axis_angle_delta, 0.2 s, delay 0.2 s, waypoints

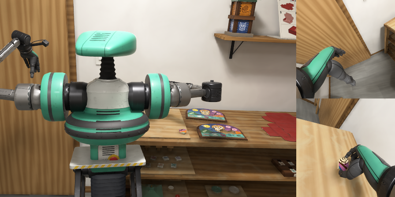R 517 -252 71, 3 1 -100, 76 65 3, 32, tips 15 14 124, 15 77 126, 6 44 67, -10 40 59, -21 40 54. L 447 373 329, 1 0 -100, -100 0 -1, 96, tips 15 12 123, 21 -106 124, 4 -106 125, -13 -107 122, -28 -104 102. Base. Camera -942 15 681, 93 -17 -33, -16 -99 5

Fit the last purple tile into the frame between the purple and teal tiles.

right position: -4.9 -11.4 0.0; rotation: -0.04 0.04 -1.00 6.5; gripper: 1.7; thumb: 0.1 0.9 -0.1; index: 0.1 -0.9 -0.1; middle: 0.0 0.0 -0.3; ring: 0.0 0.1 -0.2; little: 0.0 0.0 -0.1
left position: 0.0 0.0 0.0; rotation: 0.50 0.86 0.09 0.6
base: 0.0 0.0 0.0
